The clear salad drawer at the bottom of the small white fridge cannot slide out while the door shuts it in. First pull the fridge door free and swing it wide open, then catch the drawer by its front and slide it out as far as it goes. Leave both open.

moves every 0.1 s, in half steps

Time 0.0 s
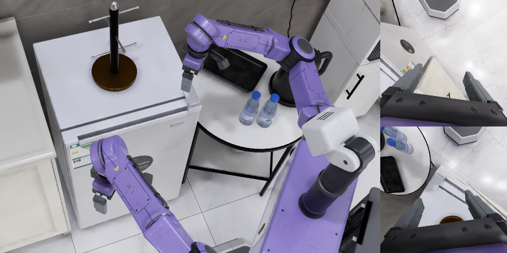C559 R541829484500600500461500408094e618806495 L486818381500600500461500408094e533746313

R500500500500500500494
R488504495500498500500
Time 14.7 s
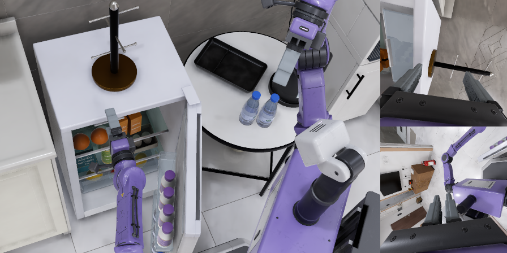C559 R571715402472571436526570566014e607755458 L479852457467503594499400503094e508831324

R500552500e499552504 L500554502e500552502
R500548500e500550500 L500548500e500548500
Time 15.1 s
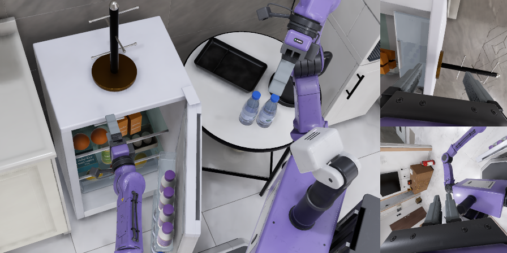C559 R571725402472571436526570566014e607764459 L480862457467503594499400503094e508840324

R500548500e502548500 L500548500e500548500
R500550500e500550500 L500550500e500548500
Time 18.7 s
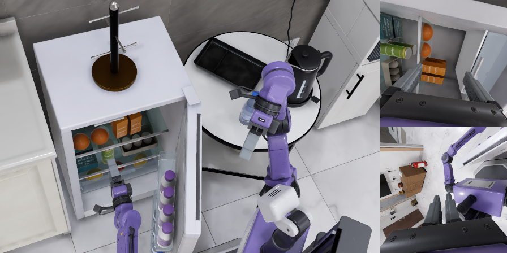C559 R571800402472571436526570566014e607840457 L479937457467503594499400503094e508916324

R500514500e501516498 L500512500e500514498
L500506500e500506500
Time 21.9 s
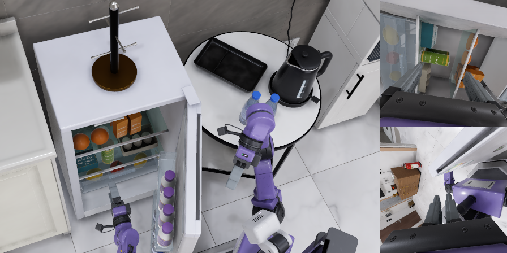C559 R571848402472571436526570566014e607889459 L479985457467503594499400503094e508965324

R500548498e500548500 L500548500e500548498
R500548500e500550502 L500548500e500550500
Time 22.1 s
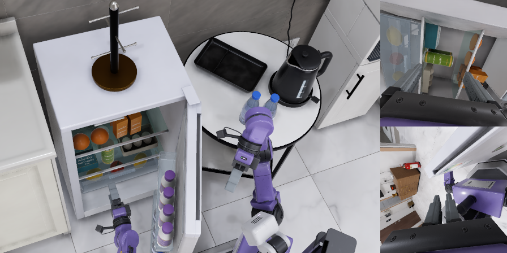C559 R571852402472571436526570566014e607893459 L479989457467503594499400503094e508969324

R500546500e502548500 L500546500e500548498
R500548500e500548500 L500546500e500548500
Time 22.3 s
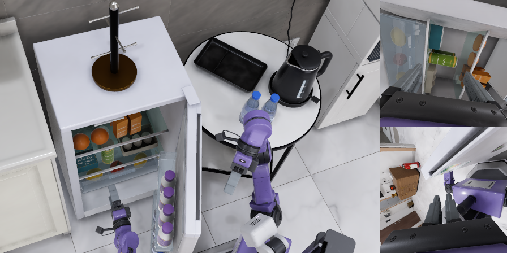C559 R571858402472571436526570566014e607897459 L479995457467503594499400503094e509974324

R500546500e501548498 L500546500e500546498
R500548500e501548498 L500548500e500546498
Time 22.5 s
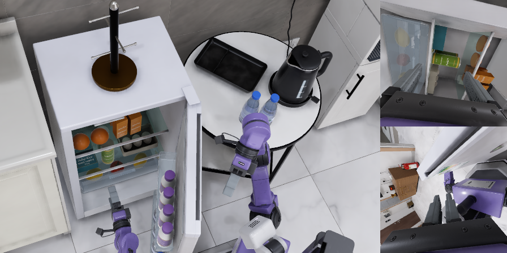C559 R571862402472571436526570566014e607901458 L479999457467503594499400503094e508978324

R500542500e502546493 L500544500e498544499
R502536500e505540486 L500536500e498538499
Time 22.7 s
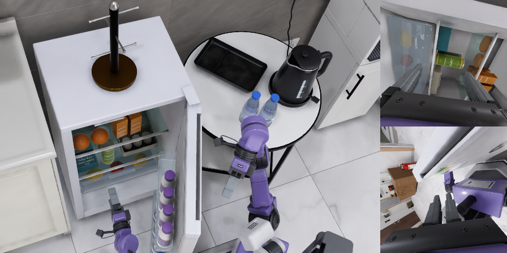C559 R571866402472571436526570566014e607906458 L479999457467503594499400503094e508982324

R501526498e504528489 L500524500e498526499
Re502516493 L500512500
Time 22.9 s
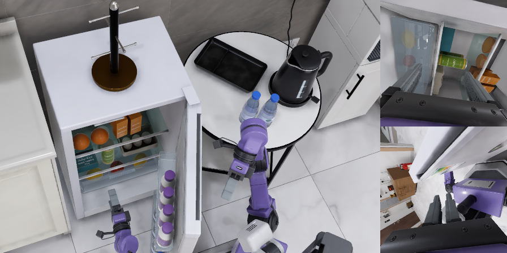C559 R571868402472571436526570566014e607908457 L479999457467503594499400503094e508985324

L500504500
hold
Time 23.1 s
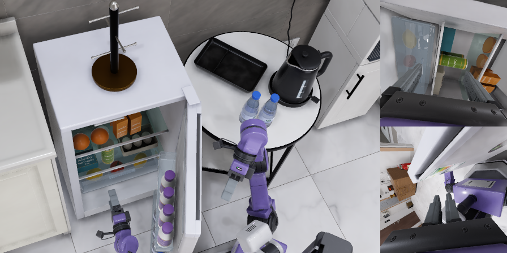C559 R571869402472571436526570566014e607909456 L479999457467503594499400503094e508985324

hold
hold
L504504516500496500500e503490520
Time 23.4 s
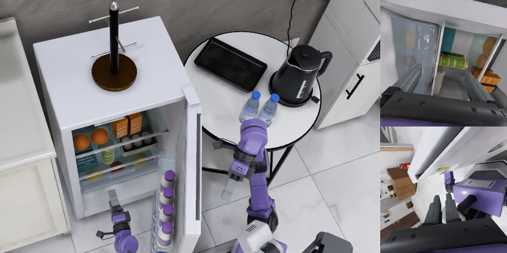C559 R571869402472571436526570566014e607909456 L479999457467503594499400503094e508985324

L508506535500492500500e507474548
L515510562500486500500e519462586
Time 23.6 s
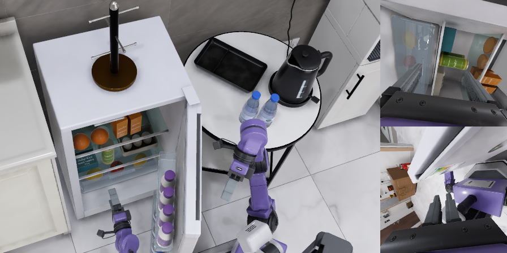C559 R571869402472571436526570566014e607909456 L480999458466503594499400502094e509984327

L515512581500484500500e533472603
L515514595500488500500
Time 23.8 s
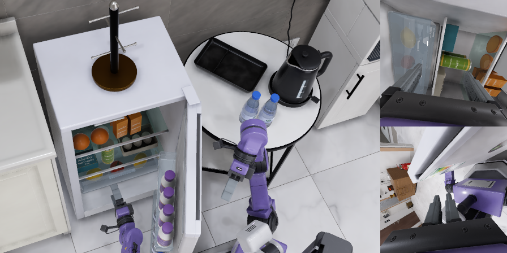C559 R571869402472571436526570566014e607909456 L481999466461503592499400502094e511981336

L509512599500492500500
L507510589500498500500
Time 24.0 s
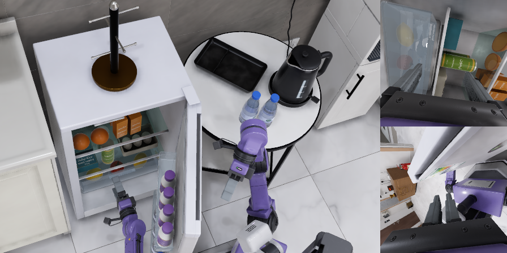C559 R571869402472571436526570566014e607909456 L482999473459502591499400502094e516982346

L504508575500502500500
L501506555500504500500
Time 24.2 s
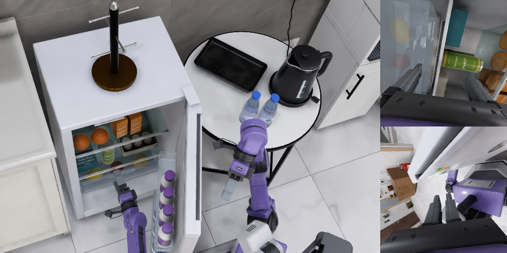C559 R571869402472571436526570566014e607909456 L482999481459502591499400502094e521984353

L500506541498504500500
L498504527498504500500
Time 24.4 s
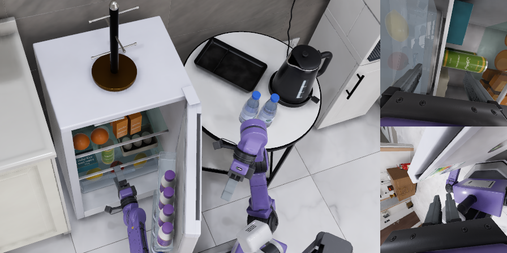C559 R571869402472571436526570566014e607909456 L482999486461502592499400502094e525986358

L498504519500504500500
L496504511500504500500
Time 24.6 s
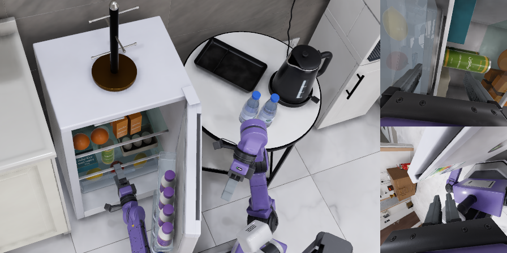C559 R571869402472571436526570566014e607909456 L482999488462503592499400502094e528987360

L498504507
hold
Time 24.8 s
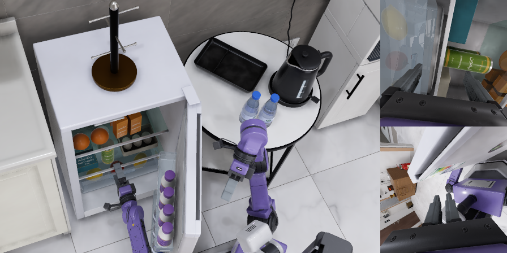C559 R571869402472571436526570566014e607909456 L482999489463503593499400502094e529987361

hold
hold
